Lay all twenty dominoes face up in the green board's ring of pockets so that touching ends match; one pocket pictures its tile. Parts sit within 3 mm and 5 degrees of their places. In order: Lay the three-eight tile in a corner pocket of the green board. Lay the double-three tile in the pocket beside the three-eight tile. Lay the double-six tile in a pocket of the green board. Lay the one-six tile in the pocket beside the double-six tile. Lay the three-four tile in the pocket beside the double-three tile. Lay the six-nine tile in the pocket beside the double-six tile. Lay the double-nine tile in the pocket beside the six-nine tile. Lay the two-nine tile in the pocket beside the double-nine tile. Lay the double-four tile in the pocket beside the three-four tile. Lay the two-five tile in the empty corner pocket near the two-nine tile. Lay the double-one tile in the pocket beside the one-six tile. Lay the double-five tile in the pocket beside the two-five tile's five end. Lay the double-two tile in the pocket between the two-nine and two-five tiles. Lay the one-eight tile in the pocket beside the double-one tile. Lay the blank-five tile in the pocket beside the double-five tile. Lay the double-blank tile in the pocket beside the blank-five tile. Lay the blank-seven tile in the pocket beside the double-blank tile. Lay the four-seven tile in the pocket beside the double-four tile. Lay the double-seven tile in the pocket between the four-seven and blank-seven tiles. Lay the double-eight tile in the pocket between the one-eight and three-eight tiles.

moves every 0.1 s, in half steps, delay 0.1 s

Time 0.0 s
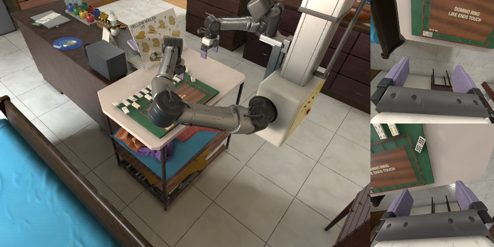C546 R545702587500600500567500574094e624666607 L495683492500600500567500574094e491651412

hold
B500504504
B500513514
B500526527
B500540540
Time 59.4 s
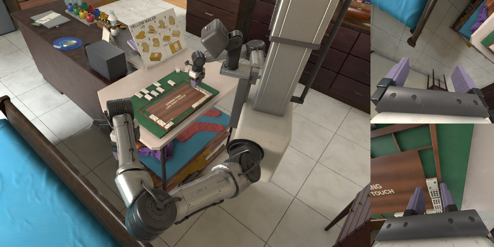C546 R526746573500600500566500575036e607688578 L459683394500600500532500595094e487651319

R417482521
R405488526500502500500
R401492527
R401496527
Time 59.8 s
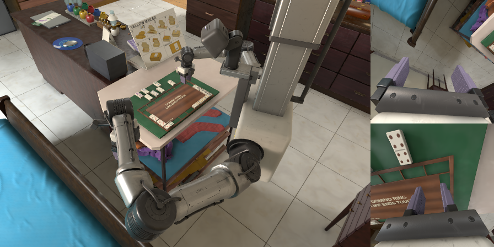C546 R507743578500600499567500574036e589691578 L458683394500600500531500595094e487651319

R411504524502502500500
R428512518e427506488
R452516513
R471516509500500502500
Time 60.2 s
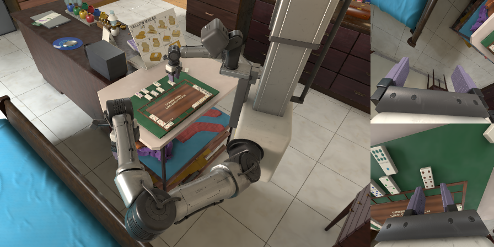C546 R491744582501600500568500573036e573693576 L458683394500600500531500595094e487651319

R487514505
hold
hold
hold
R502514500
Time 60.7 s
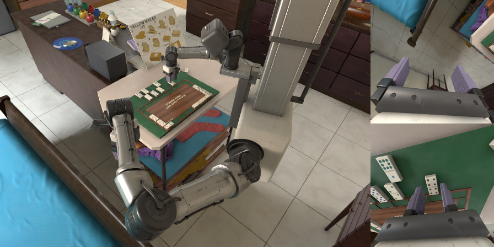C546 R490746583500600500568500573036e571694575 L458683394500600500532500595094e487651319

R502528500
R500532500
R500524500500500500482
R500512500
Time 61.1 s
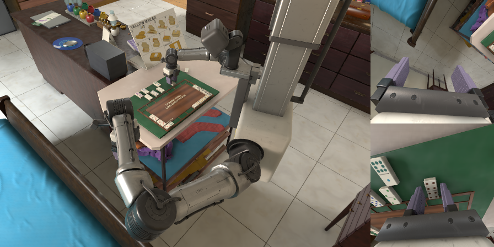C546 R490750583500600500568500573036e571695575 L458683394500600500532500595094e487651319

hold
hold
hold
hold
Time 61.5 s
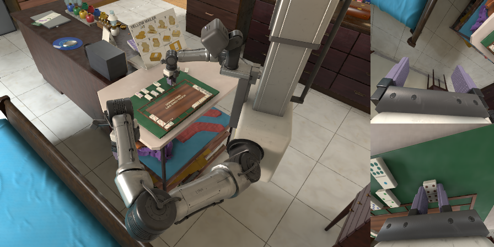C546 R490752582500600500568500573023e571696575 L458683394500600500532500595094e487651319

R500498502
R500484502
R498470498
R493468485
R486474466
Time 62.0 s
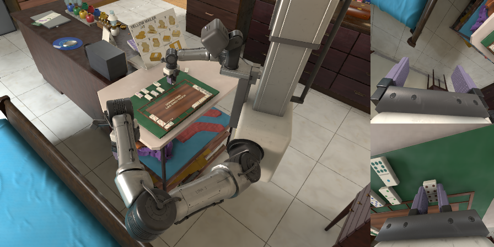C546 R490748582500600500568500573023e571695575 L458683394500600500532500595094e487651319

R473480436
R460484415
R452488396500498500500e451496484
R450490388
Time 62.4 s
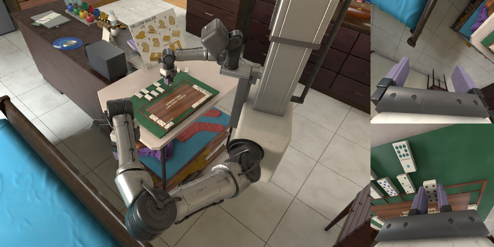C546 R485744571500600500568500573023e566695574 L459683394500600500531500595094e487651319

R449494384
R449498384
R449500384500498500500
R449502384e427508457
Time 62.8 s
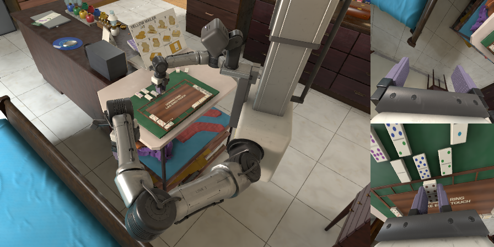C546 R473743544500600500567500574023e549696566 L458683394500600500532500595094e487651319

R450508386e425508451
R451512392498498500500e426508447
R458514407e437510451
R469514429
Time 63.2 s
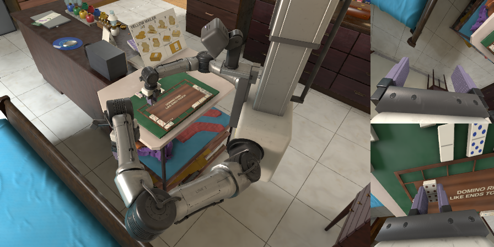C546 R463744523500600500566500575023e537697558 L458683394500600500532500595094e487651319

R482516455
R490514476
R496508491
hold
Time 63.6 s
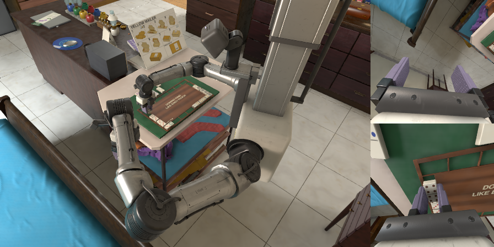C546 R458747511500600500566500575023e529699552 L458683394500600500532500595094e487651319

hold
R498510502
R498520502
R500524500
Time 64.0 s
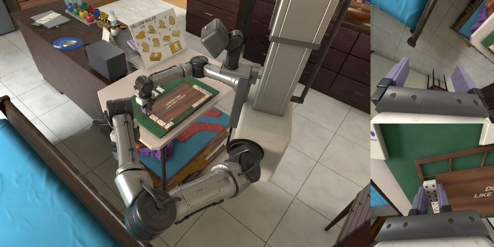C546 R458749511500600500566500575023e529700551 L458683394500600500532500595094e487651319

R500518500
R500510500
hold
hold
R500502500500500500513
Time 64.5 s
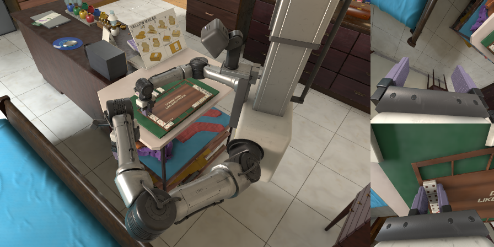C546 R458752511500600500566500575023e529702551 L458683394500600500532500595094e487651319

hold
hold
hold
hold
hold
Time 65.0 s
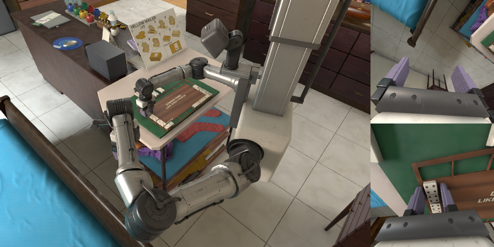C546 R458752511500600500566500575036e529702551 L458683394500600500532500595094e487651319

R500492500
R500480500
R498470509
R495468524
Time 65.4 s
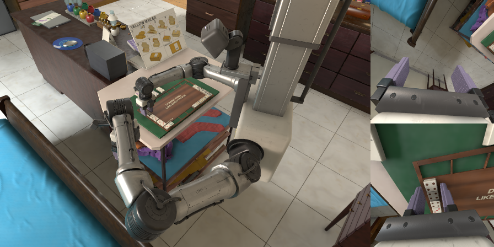C546 R458750511500600500566500575036e529701551 L458683394500600500532500595094e487651319

R493472549
R491478576500502500500
R485482598e517482519
R484486610500502500500e514478517
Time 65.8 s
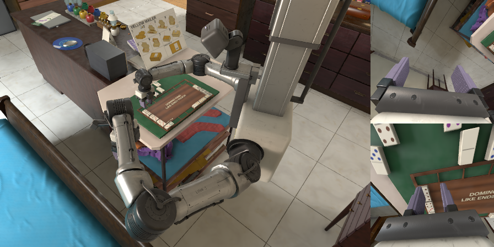C546 R456744526500600500567500574036e532697555 L458683394500600500532500595094e487651319

R481492615
R481496617502502500500
R485504604502502500500
R488510585
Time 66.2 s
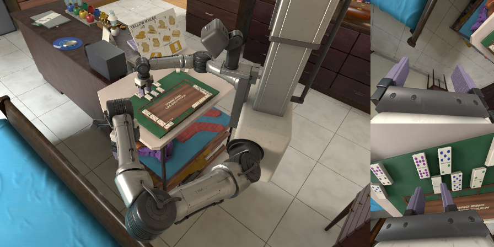C546 R452743551500600500568500574036e533695556 L458683394500600500531500595094e487651319

R491516558500502502500
R493518534
R497514515
R499506504
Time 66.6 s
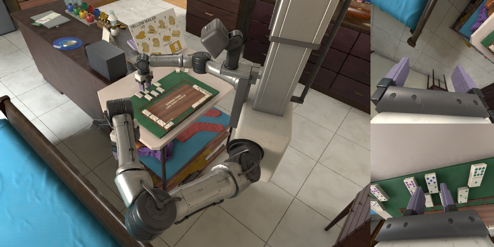C546 R451746559500600500568500573036e532696555 L458683394500600500532500595094e487651319

hold
hold
R500516500
R500528500
R500532498
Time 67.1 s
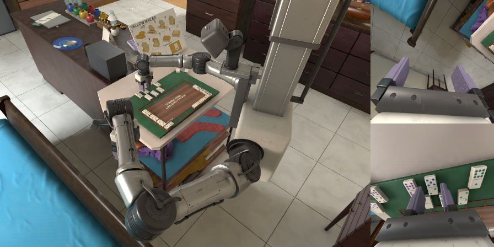C546 R451747559499600500568500573036e532697555 L458683394500600500532500595094e487651319

R500522498500500500482
R500512500
hold
hold
